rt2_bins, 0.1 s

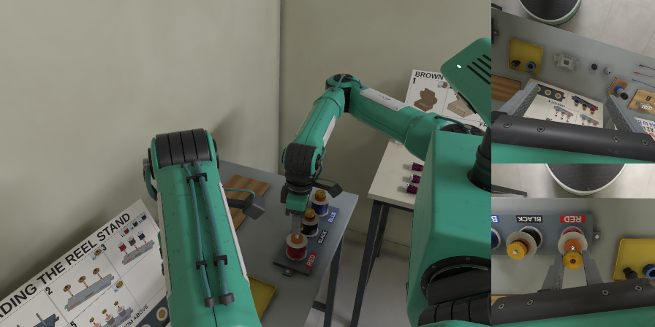R 414 -127 925, 0 1 -100, -9 100 1, 29. L 464 286 1168, 0 0 -100, 0 100 0, 110. Base. Camera 228 643 1644, 33 -77 -55, -93 -37 -3

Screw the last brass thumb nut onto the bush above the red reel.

0 128 128 125 128 128 128 217 128 128 128 128 128 128 0 128 128 128
